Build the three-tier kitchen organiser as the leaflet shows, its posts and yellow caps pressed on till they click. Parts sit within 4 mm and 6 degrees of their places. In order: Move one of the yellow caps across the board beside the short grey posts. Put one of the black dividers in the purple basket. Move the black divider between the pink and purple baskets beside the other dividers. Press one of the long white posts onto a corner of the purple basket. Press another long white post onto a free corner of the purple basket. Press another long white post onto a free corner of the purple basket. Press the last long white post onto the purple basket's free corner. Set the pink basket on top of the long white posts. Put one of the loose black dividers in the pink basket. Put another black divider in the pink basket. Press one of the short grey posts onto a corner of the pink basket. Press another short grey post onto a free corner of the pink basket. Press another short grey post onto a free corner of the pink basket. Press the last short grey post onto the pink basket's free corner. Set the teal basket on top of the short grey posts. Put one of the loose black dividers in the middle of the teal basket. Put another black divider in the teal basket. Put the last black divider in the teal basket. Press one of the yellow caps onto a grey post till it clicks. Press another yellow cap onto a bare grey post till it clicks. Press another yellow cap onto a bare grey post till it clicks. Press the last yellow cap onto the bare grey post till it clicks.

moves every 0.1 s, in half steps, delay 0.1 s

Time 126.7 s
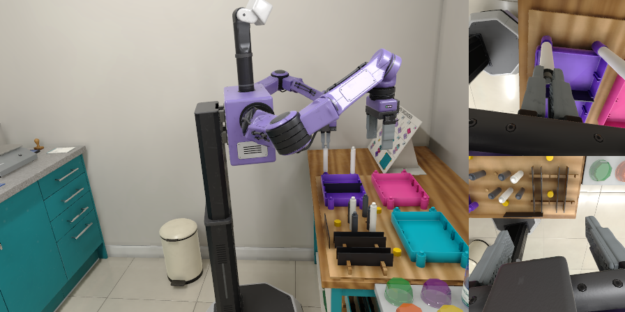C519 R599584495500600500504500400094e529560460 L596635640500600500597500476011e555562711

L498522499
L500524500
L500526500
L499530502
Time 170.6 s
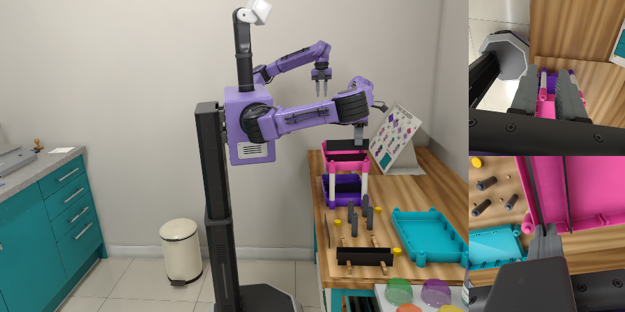C519 R614612584500600499515501599002e582556507 L603583685500600500597500476025e532555721

R522494644
R523496642
R522508632
R519526617e504526618
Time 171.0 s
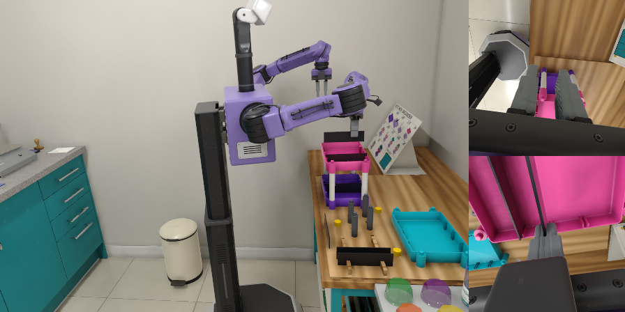C519 R617612607499600499515501599002e586555530 L603583685500600500597500476025e532555721

R513542580
R509548546503498499500
R506536515
hold
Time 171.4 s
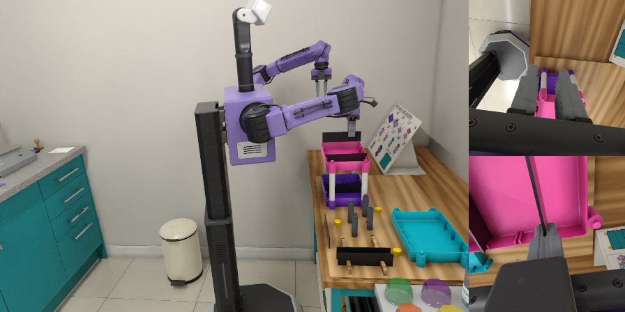C519 R619618618500600500515500599002e587560540 L603583685500600500597500476025e532555721

hold
hold
hold
hold
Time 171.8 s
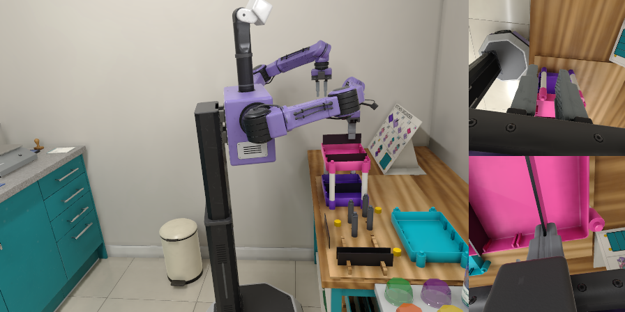C519 R619619618500600501514500599002e587561540 L603583685500600500597500476025e532555721

R503508499
R504516497500502500500
R504524497
R501526498
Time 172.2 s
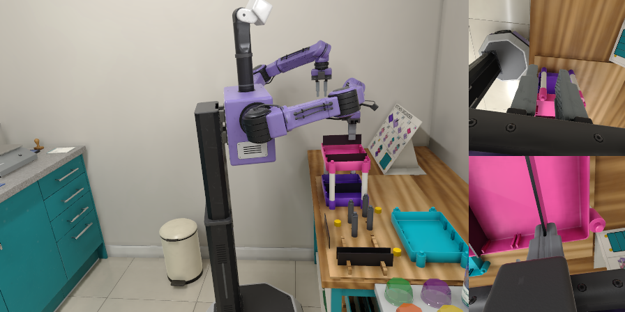C519 R619621618500600501515499599002e587562540 L603583685500600500597500476025e532555721

R500534500
R498540499
R500544500
R500542500
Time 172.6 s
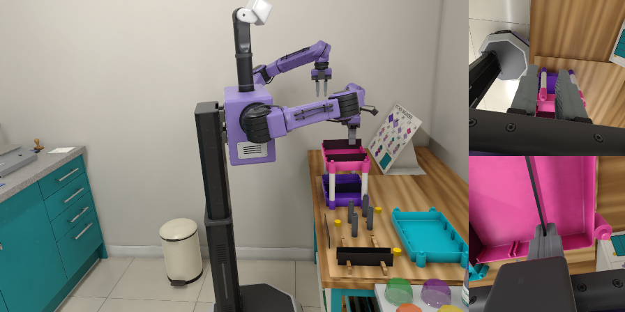C519 R619627618500600500515500599002e587564540 L603583685500600500597500476025e532555721

R500530500
hold
hold
hold
